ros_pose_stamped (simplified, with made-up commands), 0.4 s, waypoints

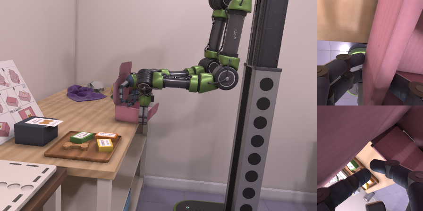R 544 114 113, 37 65 -67, -65 -33 -68, 13, tips 0 -7 142, 12 8 145, -12 38 147. L 435 127 18, 1 -11 -99, 0 -99 11, 2, tips 0 7 143, 12 -15 147, -12 -10 146. Base. Camera 310 1495 414, 4 -97 -22, -99 -6 8
right_pose: {position: {x: 0.5439, y: 0.1139, z: 0.1126}, orientation: {x: -0.815, y: 0.411, z: -0.019, w: 0.408}}
right_gripper: {position: 0.0133}
right_thumb: {thumb_x: 0.0000, thumb_y: -0.0075, thumb_z: 0.1419}
right_index: {index_x: 0.0115, index_y: 0.0083, index_z: 0.1446}
right_middle: {middle_x: -0.0115, middle_y: 0.0377, middle_z: 0.1467}
left_pose: {position: {x: 0.4352, y: 0.1274, z: 0.0178}, orientation: {x: 0.998, y: 0.001, z: 0.005, w: 0.057}}
left_gripper: {position: 0.0024}
left_thumb: {thumb_x: 0.0000, thumb_y: 0.0073, thumb_z: 0.1433}
left_index: {index_x: 0.0115, index_y: -0.0146, index_z: 0.1465}
left_middle: {middle_x: -0.0115, middle_y: -0.0099, middle_z: 0.1460}
base: {forward: 0.0000, left: 0.0000, turn_left: 0.000}

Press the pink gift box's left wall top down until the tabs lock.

right_pose: {position: {x: 0.5427, y: 0.1129, z: 0.1104}, orientation: {x: -0.816, y: 0.410, z: -0.019, w: 0.407}}
right_gripper: {position: 0.0000}
right_thumb: {thumb_x: 0.0000, thumb_y: 0.0083, thumb_z: 0.1327}
right_index: {index_x: 0.0115, index_y: -0.0045, index_z: 0.1381}
right_middle: {middle_x: -0.0115, middle_y: 0.0286, middle_z: 0.1454}
left_pose: {position: {x: 0.4351, y: 0.1273, z: 0.0153}, orientation: {x: 0.999, y: 0.000, z: 0.002, w: 0.050}}
left_gripper: {position: 0.0000}
left_thumb: {thumb_x: 0.0000, thumb_y: 0.0020, thumb_z: 0.1409}
left_index: {index_x: 0.0115, index_y: -0.0112, index_z: 0.1457}
left_middle: {middle_x: -0.0115, middle_y: -0.0057, middle_z: 0.1444}
base: {forward: 0.0000, left: -0.0001, turn_left: 0.000}
